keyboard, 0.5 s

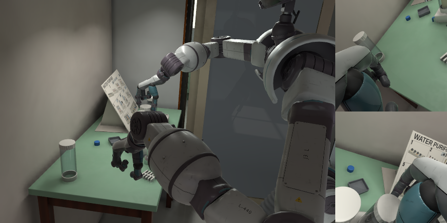R -79 461 1318, -1 100 -3, -87 0 49, 32, tips 22 22 153, 22 94 154, 9 56 78. L -105 529 809, 0 100 0, 74 0 -67, 18, tips 24 -31 133, 25 -86 136, 9 -54 93. Base. Camera 663, 2 34 94, 100 -6 0

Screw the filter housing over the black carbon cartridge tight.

R> r1 s1 e23 x15
